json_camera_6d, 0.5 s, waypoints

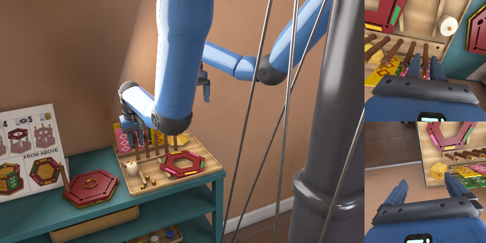R 52 -80 1162, 5 90 44, -91 23 -36, 94. L -179 81 1110, -1 81 58, -93 21 -31, 28. Base. Camera 1450, -5 -89 -44
{"right": {"position": [0.052, -0.080, 1.162], "rotation": [0.422, 0.383, -0.822, -0.905, 0.229, -0.358], "gripper": 0.094}, "left": {"position": [-0.179, 0.081, 1.110], "rotation": [0.375, 0.543, -0.751, -0.927, 0.209, -0.312], "gripper": 0.028}, "base": [0.000, 0.000, 0.000]}

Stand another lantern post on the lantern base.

{"right": {"position": [0.052, -0.080, 1.162], "rotation": [0.422, 0.383, -0.822, -0.905, 0.229, -0.358], "gripper": 0.094}, "left": {"position": [-0.179, 0.082, 1.110], "rotation": [0.375, 0.544, -0.751, -0.927, 0.208, -0.312], "gripper": 0.000}, "base": [0.000, 0.000, 0.000]}
